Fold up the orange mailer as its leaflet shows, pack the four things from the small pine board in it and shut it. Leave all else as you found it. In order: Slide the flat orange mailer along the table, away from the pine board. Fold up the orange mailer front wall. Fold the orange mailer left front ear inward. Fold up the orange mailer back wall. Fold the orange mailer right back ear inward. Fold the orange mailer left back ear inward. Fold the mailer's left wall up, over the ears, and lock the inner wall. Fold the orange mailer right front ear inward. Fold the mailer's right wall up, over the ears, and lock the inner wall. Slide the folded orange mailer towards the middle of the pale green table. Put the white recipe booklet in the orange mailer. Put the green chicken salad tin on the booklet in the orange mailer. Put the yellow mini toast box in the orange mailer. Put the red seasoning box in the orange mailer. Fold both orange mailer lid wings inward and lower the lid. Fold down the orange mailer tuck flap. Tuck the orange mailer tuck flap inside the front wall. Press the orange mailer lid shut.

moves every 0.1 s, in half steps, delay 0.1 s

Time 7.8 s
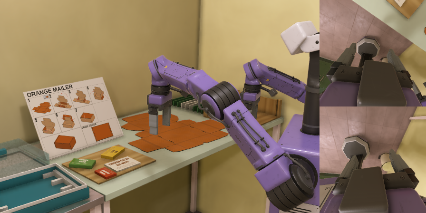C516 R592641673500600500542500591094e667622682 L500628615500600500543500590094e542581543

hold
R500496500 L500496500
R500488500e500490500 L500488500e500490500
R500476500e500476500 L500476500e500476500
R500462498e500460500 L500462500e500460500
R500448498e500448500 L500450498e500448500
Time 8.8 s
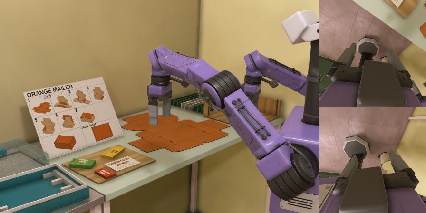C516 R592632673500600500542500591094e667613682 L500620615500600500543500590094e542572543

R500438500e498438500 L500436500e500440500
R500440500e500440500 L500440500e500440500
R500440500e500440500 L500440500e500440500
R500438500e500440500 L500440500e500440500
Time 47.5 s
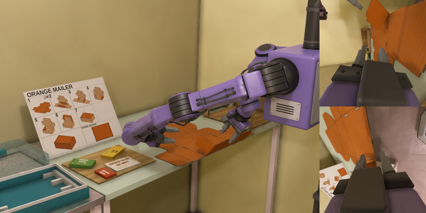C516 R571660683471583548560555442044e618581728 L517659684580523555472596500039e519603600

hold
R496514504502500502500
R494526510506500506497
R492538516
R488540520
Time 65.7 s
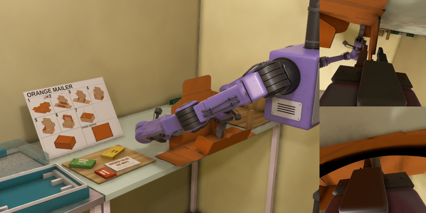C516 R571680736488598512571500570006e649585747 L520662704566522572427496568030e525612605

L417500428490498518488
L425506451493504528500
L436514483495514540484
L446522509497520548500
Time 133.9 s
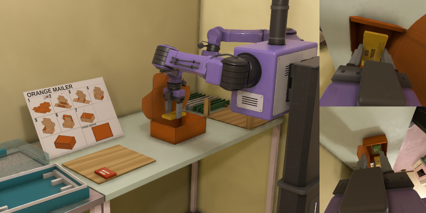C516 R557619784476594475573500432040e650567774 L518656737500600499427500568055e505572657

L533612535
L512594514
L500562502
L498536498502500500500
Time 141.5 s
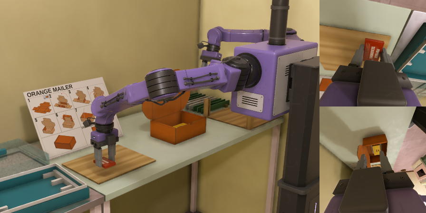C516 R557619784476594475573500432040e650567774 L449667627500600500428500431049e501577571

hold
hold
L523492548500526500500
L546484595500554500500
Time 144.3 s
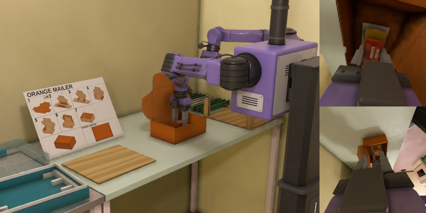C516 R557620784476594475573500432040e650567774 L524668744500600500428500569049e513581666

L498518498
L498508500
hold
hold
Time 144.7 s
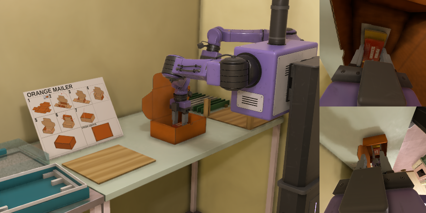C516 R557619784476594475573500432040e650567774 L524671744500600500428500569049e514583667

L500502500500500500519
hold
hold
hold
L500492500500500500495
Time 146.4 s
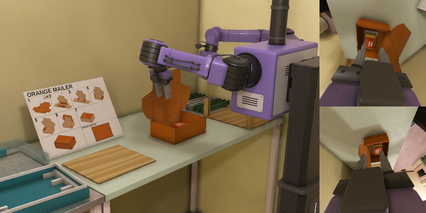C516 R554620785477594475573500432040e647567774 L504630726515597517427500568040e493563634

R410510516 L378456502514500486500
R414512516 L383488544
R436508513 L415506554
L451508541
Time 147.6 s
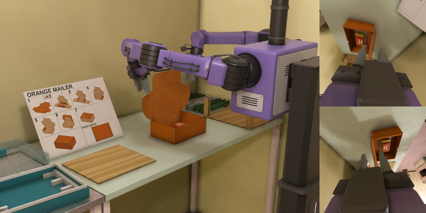C516 R536625787477594475573500431037e628569772 L482624729524594525427500569037e493565635

R486560482 L516562516502500500500
R486558484 L514560516
R488544488 L510544512
R492526492500500500465 L506526508500500500463
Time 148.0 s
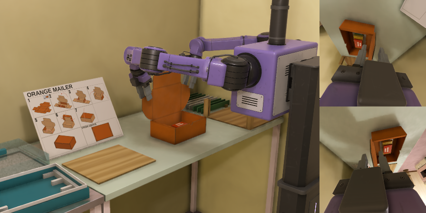C516 R534634784476594475572501431035e627573772 L484634731523594525428500569037e493570637

hold
R500504498
hold
R502502498500502500500 L502500498500496500500
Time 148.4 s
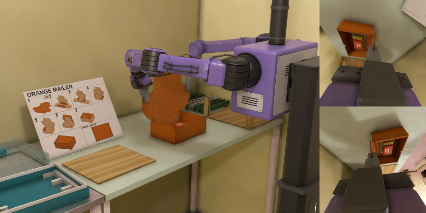C516 R533636784475594476572501431002e626574772 L484636732523594525428499569002e493571638

R504502494500518500500 L508500496500480500500
R510504488500538500500e540510511 L514502492502460500500
R514504482500556502500e554508513 L520502488502444500500e485496448
R514504478500564502500e558508511 L524502488504436502500e485496448
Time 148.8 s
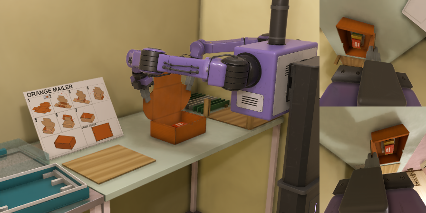C516 R534636783473594478565501424002e628574772 L485636731520594528420499560002e492571636

R514504476500568504500 L524502488504434500500
R511504474500570504500 L526502491504432500500
R509504474500570504500 L526502493504432500500
R507504474500570504500 L526502495504432500500
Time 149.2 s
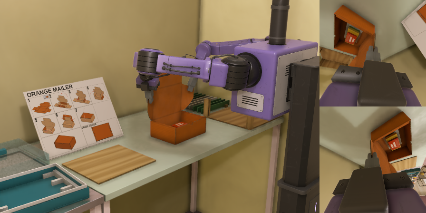C516 R536636780466593488540503408002e637575774 L488636729510593535406497534002e490570628

R505504472500570504500 L526502495504432500500
R503504472500568504500 L528502497504432500500
R501506472498568504500 L528504499506432500500
R501506474498568504500 L528504501506432500500
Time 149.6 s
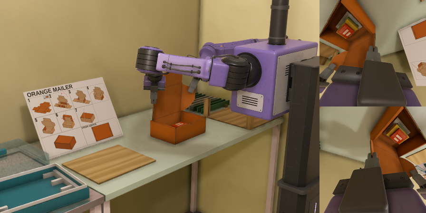C516 R537636776461592504500504400002e641575774 L493636728494592538400496495002e490568625

R499506474498568506500 L526504503506432498500
R497504474498570506500 L524504508506432498500
R496504476498570506500 L524504510506432498500
R494504476496570506500 L522504510506432498500
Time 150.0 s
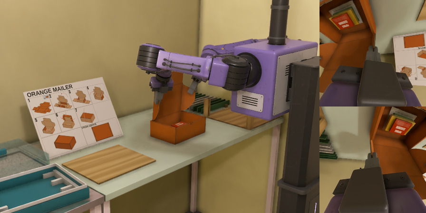C516 R537636772461591516470503405002e641574774 L496636729482591538407496464002e491566628

R492504476496568506500e456508495 L522504510506432498500
R494506478498564508500e460508495 L522504508508434500500
R502512478506548516500 L524510500516450508500
R514520476516530524500 L526518489524470518500
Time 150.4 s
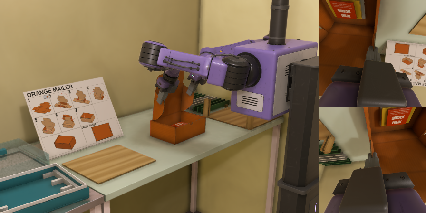C516 R536637768466589529436501424002e635574774 L500637730468589532427499431002e493565635

R524526476525514530500 L528526479529486527500
R529532473531506533500 L527530473533496531500
R530534475533502533500 L527534473533498533500
R528538475533502533500 L525536473533500533500
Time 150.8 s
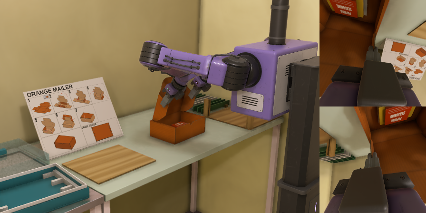C516 R538640765455578544429499429002e637577774 L504640728453578542433501425002e493565636

R526538477533502533500 L524538476533500533500
R524540480533502535500 L522540478533500533500
R522542482533502535500 L520542480533500533500
R520544484533502535500 L518544482533498533500
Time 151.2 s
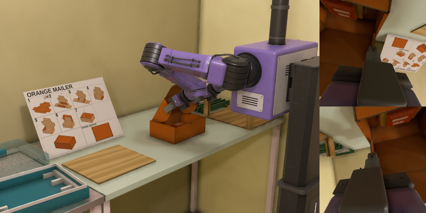C516 R542645761442559556429498429002e639581774 L507645724441559554433501426002e494567639

R518546486533502535500 L516546484533498533500
R516546488535502535500 L516548484535498535500
R514546490535500535500 L514548486535500535500
R514544490533500533500 L514546486533500533500
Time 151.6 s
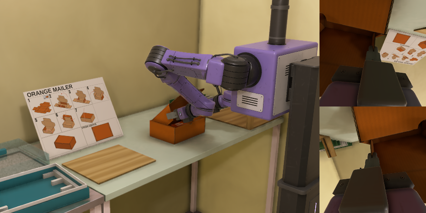C516 R544652759433536565430497429002e636589773 L510652722431537563433502426002e499572649

R510532492522500524500 L510534490524500524500e541546553
hold
R502508498
R500502498502502502500
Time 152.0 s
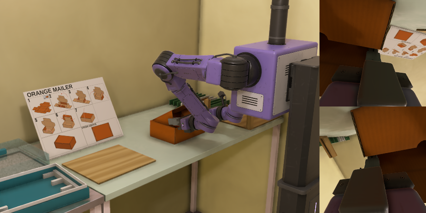C516 R546657758429520568430497428002e631596770 L511656721428520566433503426002e506579659

hold
R500500500
hold
R500500502500500500520
Re506506500
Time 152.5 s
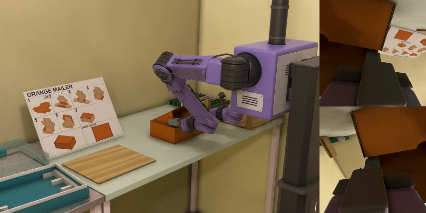C516 R546657758429519568430497428002e630597770 L511657721428519566433503426002e506580659

hold
hold
R508498494
R544488477
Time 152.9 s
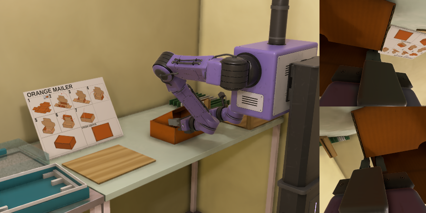C516 R546657758429519568430497428022e631597770 L511657721428519567433503426002e506580659

R587478466
R618470498
R623464548498502496506
R584462596488506478500
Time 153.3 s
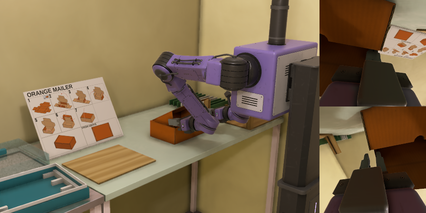C516 R553655755429519568430497428022e637596771 L511657721428519567433503426002e506580659

R532462621477508456507
R480464622465510439500
R444466611459512431500e518414506
R424468598453512429508e472434503
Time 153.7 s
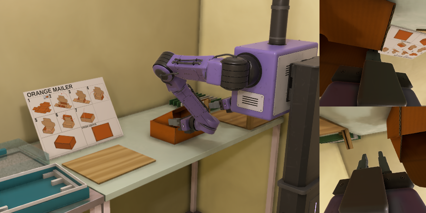C516 R564650770436535568428504431033e655582774 L511657721428519566433503426002e506580659

R410472592449510427500e426442503
R396478582439506429516e392448500
R377496556425494445500e380476496
R360516525411488464512
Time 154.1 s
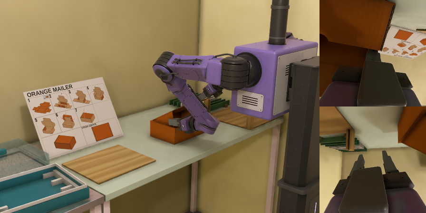C516 R552646787461571559428516433057e647572774 L511657721428519566433503426002e506580659

R348540491406482484500
R347560463414484496500
R355578433438488501500
R368592411
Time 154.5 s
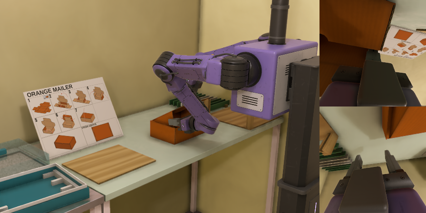C516 R531650789472594520434496425069e627575772 L511657721428519566433503426002e506580659

R380602394
R398598396
R434580417
R471558445 L500502500500500500520
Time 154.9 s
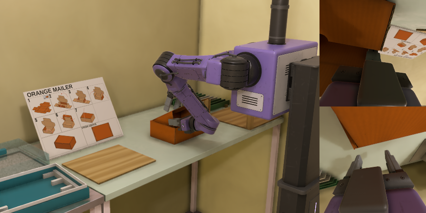C516 R511663776471595504436483425069e607585763 L511657721428519566433503426002e506580659

R499542468
R510530482
L502498500
R508512494 L512496492498502500500
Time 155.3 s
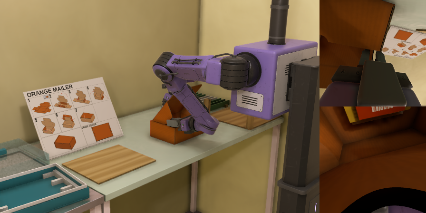C516 R508670769470595504436483425069e603589759 L511657721428519566433503426022e506580659

L541486471494506504500
R504508498 L573476457484514510500
L595466462466528521500
L600460478451540533500
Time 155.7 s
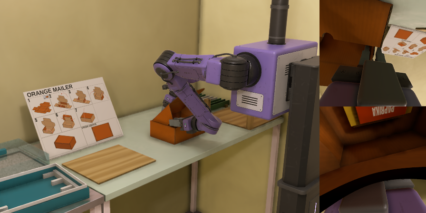C516 R508671769471596504436484425069e603590759 L516655718429519568431500428022e508578661

L594454498439550541500
L588446514433556543503
L586436522431558545500
L585424528431558543503
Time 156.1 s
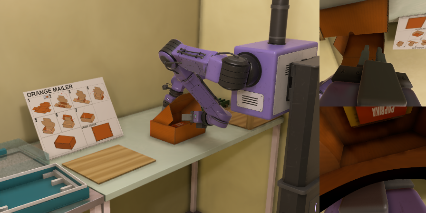C516 R508671769471596504436484425069e603590759 L530649716441527576420469449025e512567665

L587414530431558545500
L583408534431558543506
L569406543431558545500
L545408555431558543511
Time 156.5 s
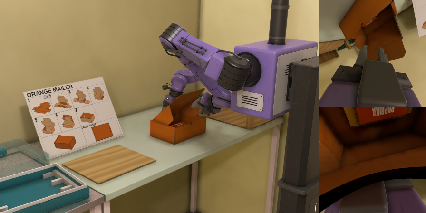C516 R508671769471596504436484425069e603590759 L542637720456544578422439490034e512551660

L507414572433558543500
L482424576439552537500
L477446560458538525500
hold
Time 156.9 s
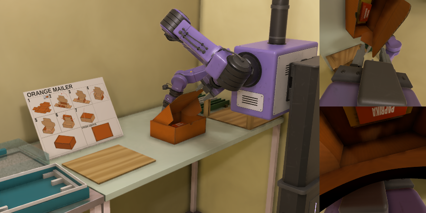C516 R508671769471596504436484425069e603590759 L546624729465561571441427534045e513538651

L496486514490510504500
hold
L498498502
hold
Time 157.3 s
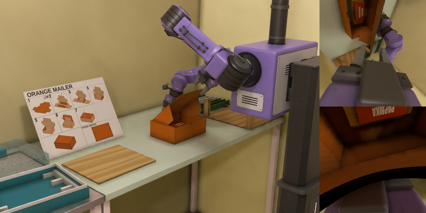C516 R508671769471596504436484425069e603590759 L545620734468566568449428547045e513535649

hold
L492516514500500498497
L485530528
L479542540500502498493
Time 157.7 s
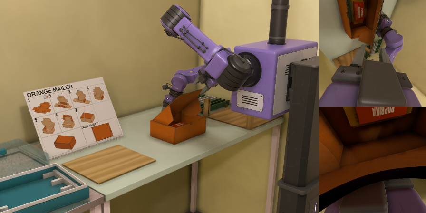C516 R508671769471596504436484425069e603590759 L544620734468567568449428547042e513536649

L479544544500502500460
L485536534500502500465
hold
hold
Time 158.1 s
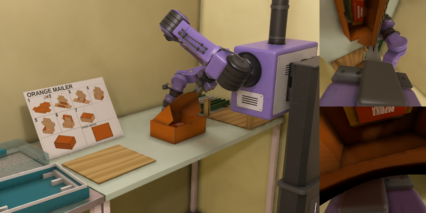C516 R508671769471596504436484425069e603590759 L542626739469567568449429548002e512540653

hold
hold
hold
Le478536498
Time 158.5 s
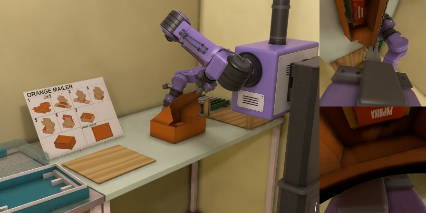C516 R509670769471596504436483425069e603590759 L542626740469567568449428548002e512541653

Le456568493
Le440598487
Le436616483
Le442626481
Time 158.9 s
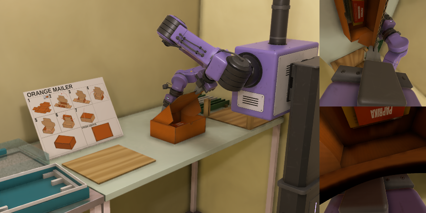C516 R508670769471595504436483425069e603590759 L542626740469567568449428548002e508547652

Le450632479
Le460634479
Le468634479
L488510512e480638476
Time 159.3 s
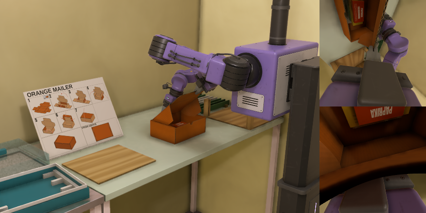C516 R508670769470595504436483425069e603590759 L542626740469567567449428548002e500564650

L490516510508500508500e490620482
L494524506522500522500e500586494
L496530502535500537500
L500536502543500547500
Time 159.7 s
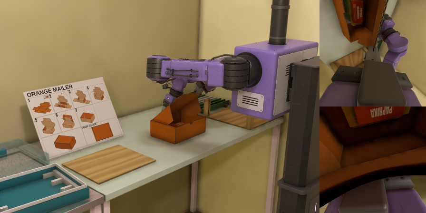C516 R508670769470595504436483425069e603590759 L542626740467566568450427547002e498581648

L498538502547500551500
L496538504549500553500e539512555
L494538506549500553500e545518559
L492536508549500553500
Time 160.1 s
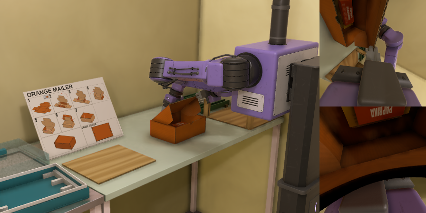C516 R508670769470595504436483425069e603590759 L544631738454536581473407525002e502583653

L490536508547500551500
L488534510547500551500
L488534510547500551500
L488532512547500551500e561562537
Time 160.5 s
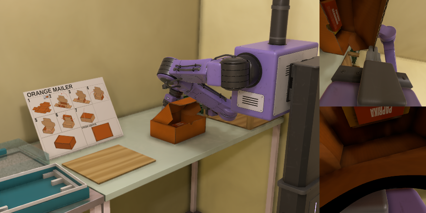C516 R508670769471596503436483425069e603590759 L544635738449499586501400499002e511586663

L490526510539502541500e544568517
L492518508525502528500
L494504506504502504500
L496492502482500480500
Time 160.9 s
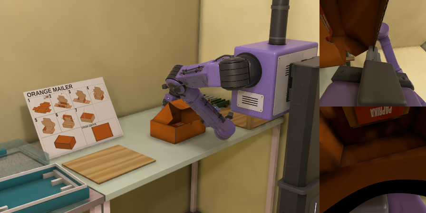C516 R508670769472596503436483425069e602590759 L544639739453468582524406477002e519595668

L496480502463500461500
L496474502453500449500
L494472504449500443500
L492470506447500441500
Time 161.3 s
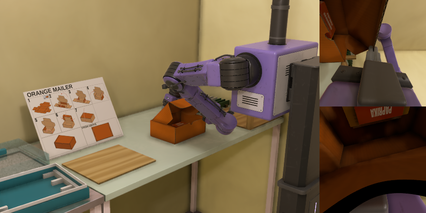C516 R508670769472596503436483425069e602590759 L544637738450485585512401489002e515590666

L492476506455500449533
L492484508469500465500
R500510502502502504500
L502494500494500490500
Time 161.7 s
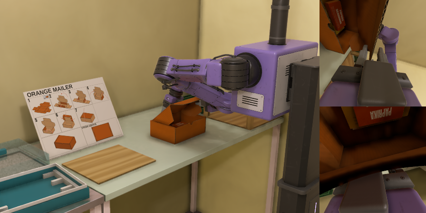C516 R509671768472596503436483425069e603590759 L543634739450516585489401511032e505583658

L510494488
L519490470e496492498
L529486451e500484504
L537484437e504484508
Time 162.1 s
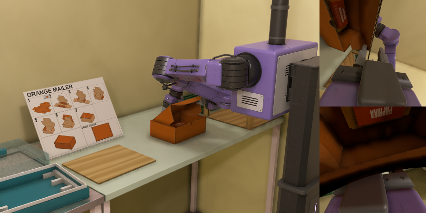C516 R508671769471596503436483425069e603590759 L544633738451523584482403516035e504582657

L529470447492494496503
L509448472478486486500
L488426500463480475515
R502504500 L472418521453478465500
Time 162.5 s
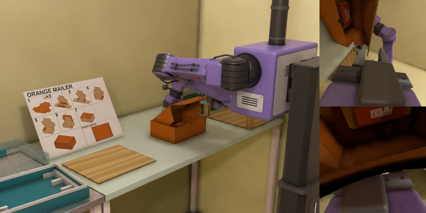C516 R508671769471596503436483425069e603590759 L548629730450526583480404518038e505579658

L461424533449482457529
L453436543447488451500
L453464543447496445500
L459500537449500443500e490546478
